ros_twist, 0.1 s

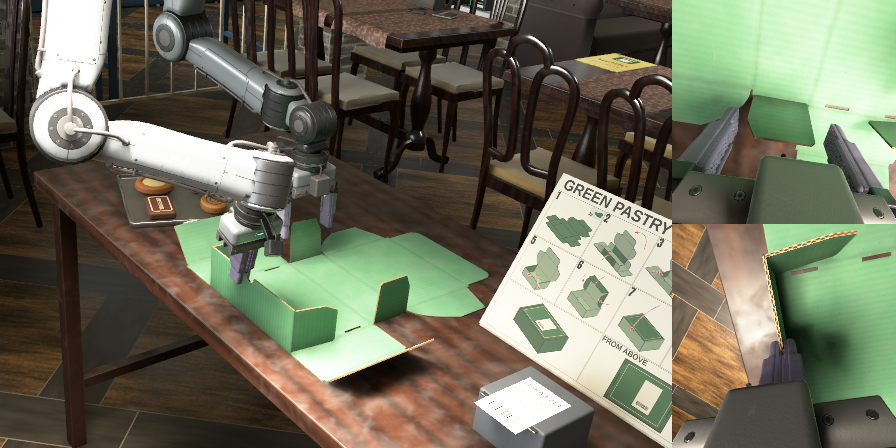R 217 -136 852, -18 19 -97, 72 69 0, 3. L 300 77 855, 0 0 -100, -72 -69 0, 94. Base. Camera 441 -1364 1545, -5 90 -43, 99 10 9

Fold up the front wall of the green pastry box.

right_twist: {linear: {x: 0.000, y: 0.000, z: 0.000}, angular: {x: 0.00, y: 0.00, z: 0.00}}
right_gripper: {position: 0.004}
left_twist: {linear: {x: -0.044, y: -0.033, z: -0.022}, angular: {x: 0.00, y: 0.00, z: 0.00}}
left_gripper: {position: 0.094}
cmd_vel: {linear: {x: 0.000, y: 0.000}, angular: {z: 0.00}}
